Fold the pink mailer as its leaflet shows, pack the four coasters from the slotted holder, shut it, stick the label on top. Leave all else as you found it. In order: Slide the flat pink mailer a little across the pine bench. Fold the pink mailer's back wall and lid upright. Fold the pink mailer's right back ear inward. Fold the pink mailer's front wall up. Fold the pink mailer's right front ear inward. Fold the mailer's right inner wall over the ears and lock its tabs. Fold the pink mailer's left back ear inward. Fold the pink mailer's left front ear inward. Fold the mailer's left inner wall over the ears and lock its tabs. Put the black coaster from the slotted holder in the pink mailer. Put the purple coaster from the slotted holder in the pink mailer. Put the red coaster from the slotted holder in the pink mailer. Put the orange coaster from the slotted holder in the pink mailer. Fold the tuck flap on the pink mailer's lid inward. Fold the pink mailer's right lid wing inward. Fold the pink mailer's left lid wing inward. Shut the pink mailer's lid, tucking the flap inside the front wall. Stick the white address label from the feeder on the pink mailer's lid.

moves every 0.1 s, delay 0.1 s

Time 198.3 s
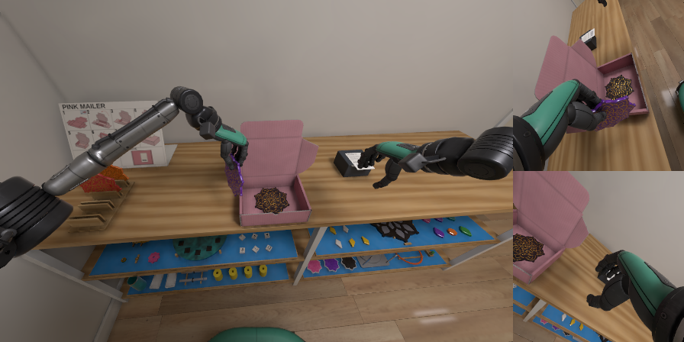C542 R579581335496598521482479596052t515513624i521580625m504581625r487581622l473583609e630532230 L491586348491599496407490465001t517462624i522446626m504447625r488446622l474447608e413558288 E500537

L546509505499518503500e544493520
L541515506500517504500
L528530504500515505500
L514544502500511506500
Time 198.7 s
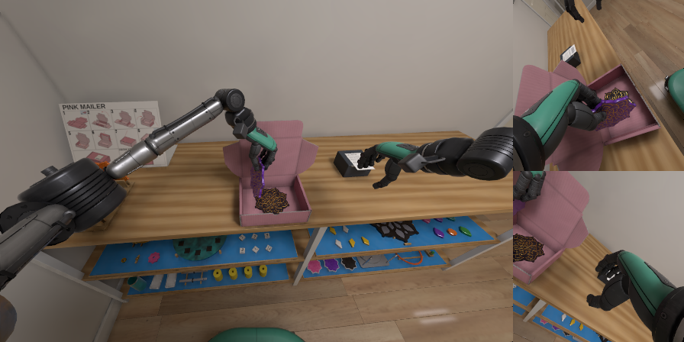C542 R579581336496598521482479596052t515513624i521580625m504581625r487581622l473583609e630532230 L507594351483599498402483490001t516462624i522447626m504447625r488446622l475447608e432557295 E500537

L504543501500505504500
L500532501500502502500
L499516500t498472487r500502500l500499500
L500505499
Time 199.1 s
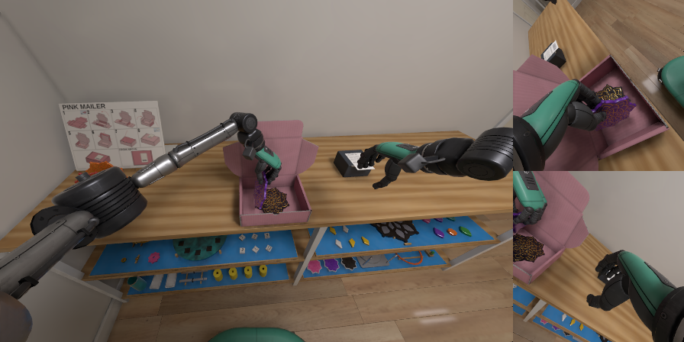C542 R579581336496598520482479596052t515513624i521580625m504581625r487581622l473583609e630532230 L509608351479598498402479495001t516462624i522447626m504447625r488446622l475446608e436561295 E500537

hold
Lr500503499l498498501
Lt498478491i498516493m500507497l499498501
L502499501500499500500t499492498i499505498m500502499r500501500l500499500
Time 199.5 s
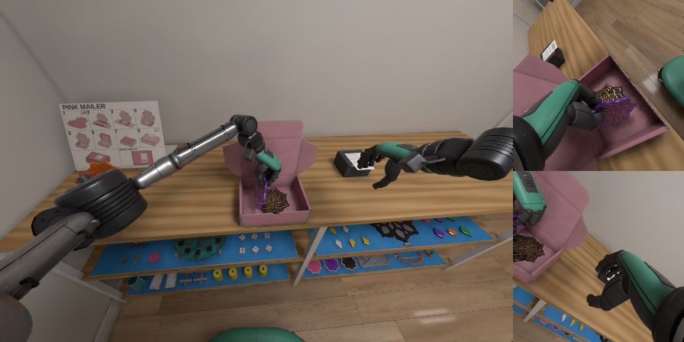C542 R579581336496598521482479596052t515513624i521580625m504581625r487581622l473583609e630532230 L509608351479598499402479495001t516463624i523447626m504447625r487447623l473444609e436561295 E500537

L506499502500498500500t500501500i499499500m500499500r500499500l501501499
L510500502i498498500r500499500l501500499
L512501502t500501499i500498500m500498500r500497500l500498500
L515502502t500501500i500498500m500497500r500497500l500497500
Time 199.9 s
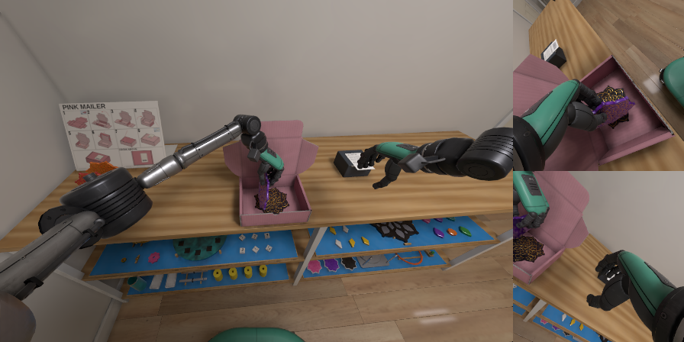C542 R579581336496598521482479596052t515513624i521580625m504581625r487581622l473583609e630532230 L512608352479598498402479493006t516465624i523445626m504445625r487445623l474444608e440561295 E500537

L517505501500499500500t500505500i500492500m500493500r501493499l500494501
L519509501t499510500i499487500m500489500r501488500l499488501
L519513501t499515500i499486499m500485500r500484499l499488501
L517516502501499501500t499517500i500487499m500484500r500483500l499482501
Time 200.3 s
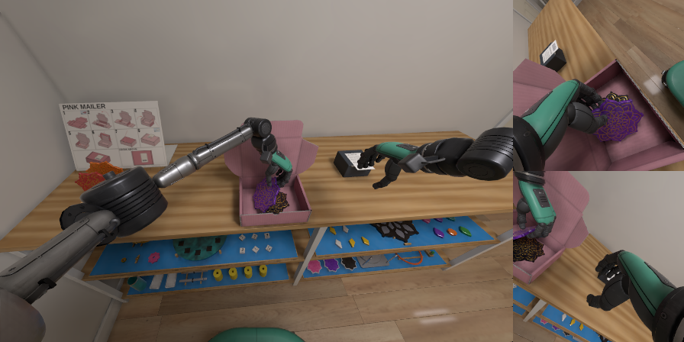C542 R579581336496598521482479596052t515513624i521580625m504581625r487581622l473583609e630532230 L521612352479598497402479493026t515474624i522433626m504434625r488433622l473433609e448561295 E500537

L515519501501499502500t500517500i499483500m500483500r500483499l499481500
L512519501500500502500t500510500i499487500
L509519501500500502500e517497499
L507518501e512495500
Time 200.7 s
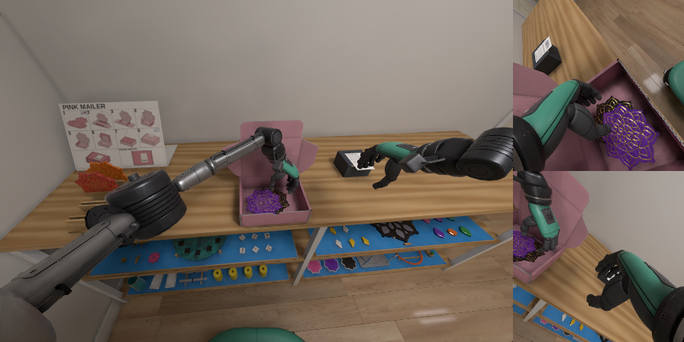C542 R579581336496598521482479596052t515513624i521580625m504581625r487581622l473583609e630532230 L525619353477597497403476492057t515489624i521418625m504418625r488417622l472415609e455562295 E500537

L505517501e509497500
L503515500501500499500e505501500
L501512500501500498500e500502500
L501509500501500497500m500499500e497503499
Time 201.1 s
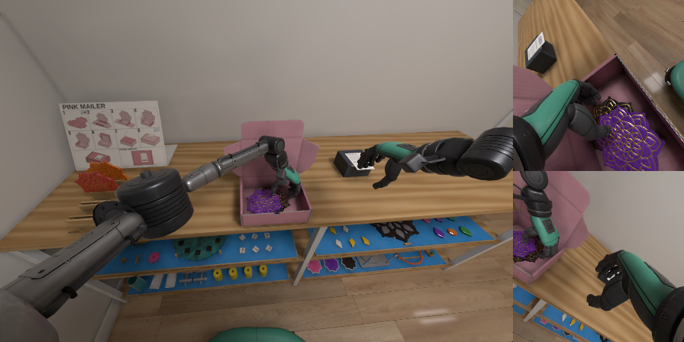C542 R579581336496598521482479596052t515513624i521580625m504581625r487581622l473583609e630532230 L528627353477597498403477492058t515490624i521416625m504417625r488416621l472414609e459560294 E500537

L500506500500500496500e494504500
L499504500500500494500e490505500
L499503500501500494500
L499501500501500496500
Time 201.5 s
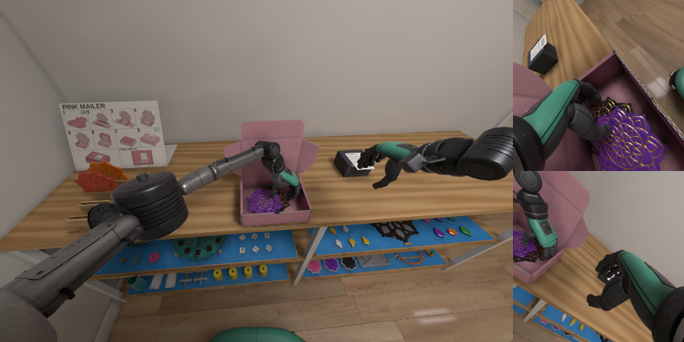C542 R579581336496598521482479596052t515513624i521580625m504581625r487581622l473583609e630532230 L528629353485599499402485491058t515490624i521416625m504417625r488416621l472414609e455562294 E500537

hold
hold
hold
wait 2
L498500499
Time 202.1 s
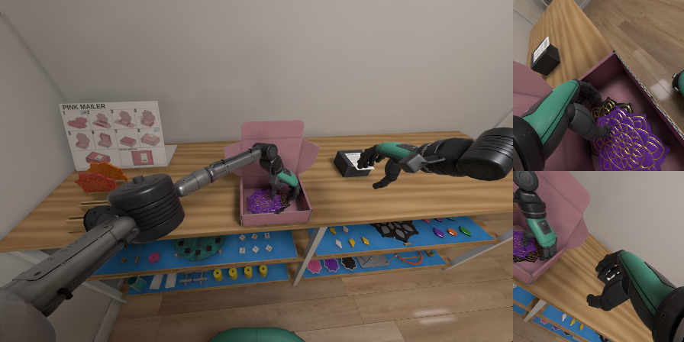C542 R579581336496598521482479596052t515513624i521580625m504581625r487581622l473583609e630532230 L528629353486599499401486491058t515490624i521416625m504417625r488416621l472414609e454563294 E500537

hold
hold
hold
L499476500t500494500i500506500m500506500r500506500l500506500
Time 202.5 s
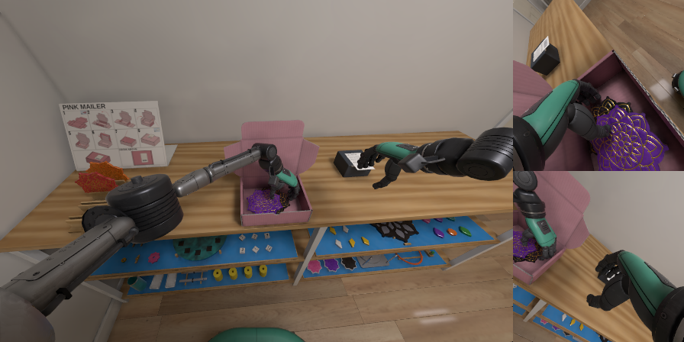C542 R579581336496598521482479596052t515513624i521580625m504581625r487581622l473583609e630532230 L527629353486599499401486491058t515490624i521416625m504417625r488416621l472414609e454563294 E500537

L496454499500499499500t500489500i500511500m500511500r500511500l500511500
L483450497500495498500t500491500i500504500m500502500r500506500l500505500
L469459494500491496500t500499500i500501500m500501500r500501500
L458466493501487494500t500498500i500503500m500503500r500503500l500502500e437493494
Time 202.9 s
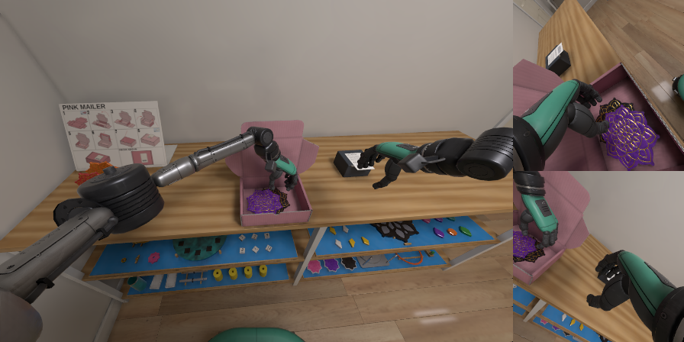C542 R579581336496598521482479596052t515513624i521580625m504581625r487581622l473583609e630532230 L520611352489599499402489485044t515481624i521423625m504422626r488424621l472422609e438559296 E500537

L453472491501485493500t500493499i500506499m500505499e435494487
L451476490501483493500t501480495i500512498m500507498e438495481
L451477490501482494500t500501500i500500501m500501500r500501500
L452482491500481497500t500494499i500503500m500503500
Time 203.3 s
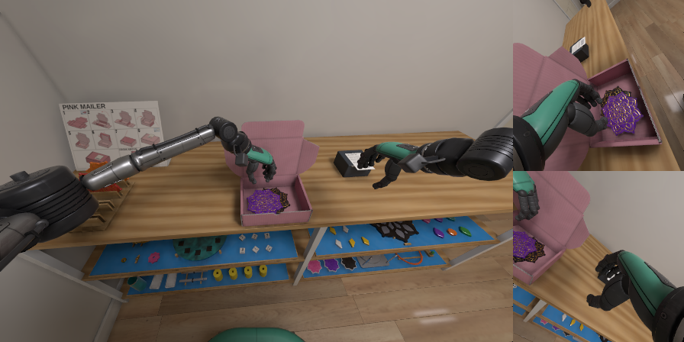C542 R579581336496598521482479596052t515513624i521580625m504581625r487581622l473583609e630532230 L500600348499600501408499461024t516469622i521432624m504428624r488427621l472425609e412556288 E500537

L454485492499481498500t499510502i500496501m500499501
L455488493499481499500t500505501
L455489493500481500500
L456490493499481500500
